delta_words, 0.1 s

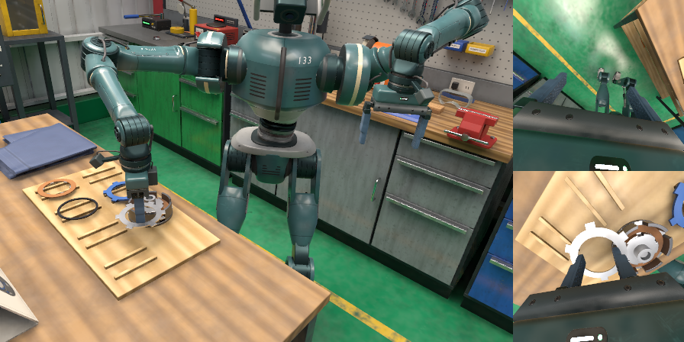R -242 558 770, 0 100 -1, -27 1 96, 50. L 328 349 808, 0 100 0, -100 0 7, 110. Base. Camera 644, 3 49 87, 100 -7 0

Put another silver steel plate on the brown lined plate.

R down 1 away 54 tipaway 0 open 2 L right 0 tipaway 0 B500500500
